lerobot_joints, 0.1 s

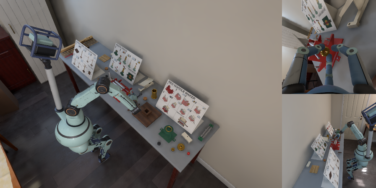R joints 45 38 99 74 90 29, 460 -169 101, 50 82 -29, -8 -29 -95, 23, tips 0 -21 147, 13 8 145, -19 11 147. Torso joints 196. Base. Camera -225 -1060 1396, 44 48 -76, 73 -69 -2
{"j1.pos": 45.4, "j2.pos": 37.5, "j3.pos": 98.6, "j4.pos": 74.0, "j5.pos": 90.1, "j6.pos": 28.9, "grip.pos": 16, "thumb_x.pos": 0.0, "thumb_y.pos": -21.3, "thumb_z.pos": 146.5, "index_x.pos": 13.3, "index_y.pos": 8.0, "index_z.pos": 144.8, "middle_x.pos": -19.0, "middle_y.pos": 11.2, "middle_z.pos": 146.7, "t1.pos": 195.7, "forward.pos": 0.0, "left.pos": 0.0, "turn_left.pos": 0.0}

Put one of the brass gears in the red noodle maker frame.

{"j1.pos": 45.3, "j2.pos": 37.8, "j3.pos": 98.6, "j4.pos": 73.9, "j5.pos": 90.7, "j6.pos": 28.9, "grip.pos": 6, "thumb_x.pos": 0.0, "thumb_y.pos": -17.9, "thumb_z.pos": 145.3, "index_x.pos": 13.3, "index_y.pos": 8.3, "index_z.pos": 145.0, "middle_x.pos": -16.1, "middle_y.pos": 6.3, "middle_z.pos": 145.1, "t1.pos": 195.7, "forward.pos": 0.1, "left.pos": 0.2, "turn_left.pos": 0.0}
